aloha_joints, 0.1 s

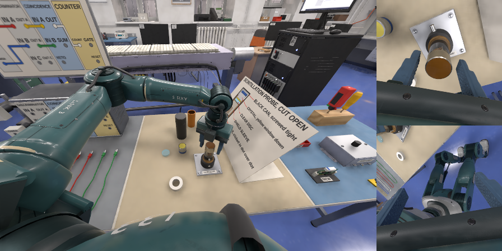R joints 49 102 -29 126 -44 86 -141, 279 -292 274, -2 53 -85, -12 -84 -52, 110. L joints 94 22 -97 99 -87 84 -115, 433 42 115, 0 1 -100, -20 -98 -1, 60. Torso joints 404. Base. Head 18 41. Camera 109 26 498, 72 23 -66, 31 -95 0
[1.642, 0.378, -1.701, 1.721, -1.520, 1.471, -2.011, 0.54, 0.852, 1.772, -0.507, 2.203, -0.766, 1.492, -2.458, 1.00, 0.404, 0.000, 0.000, 0.000, 0.316, 0.716]

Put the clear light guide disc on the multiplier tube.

[1.644, 0.378, -1.700, 1.721, -1.518, 1.474, -2.011, 0.55, 0.852, 1.773, -0.508, 2.203, -0.766, 1.492, -2.458, 1.00, 0.404, 0.000, 0.000, 0.000, 0.316, 0.716]
